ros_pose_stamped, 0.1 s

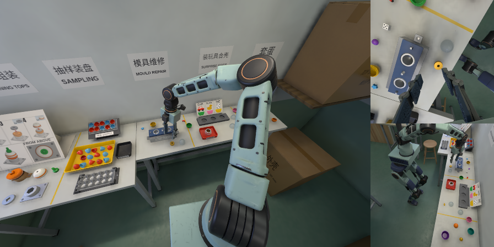R 499 145 898, -5 12 -99, -71 -70 -5, 53. Base. Head -9 46. Camera -1 123 1495, 69 -10 -72, -15 -99 0
pose: {position: {x: 0.4985, y: 0.1452, z: 0.8979}, orientation: {x: -0.920, y: 0.386, z: 0.048, w: 0.048}}
gripper: {position: 0.0530}
base: {forward: 0.0000, left: 0.0000, turn_left: 0.000}
head: {pan: -0.148, tilt: 0.805}

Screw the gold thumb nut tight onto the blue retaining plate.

pose: {position: {x: 0.4866, y: 0.1399, z: 0.8889}, orientation: {x: -0.944, y: 0.330, z: 0.016, w: 0.013}}
gripper: {position: 0.0531}
base: {forward: -0.0001, left: 0.0000, turn_left: 0.000}
head: {pan: -0.146, tilt: 0.805}
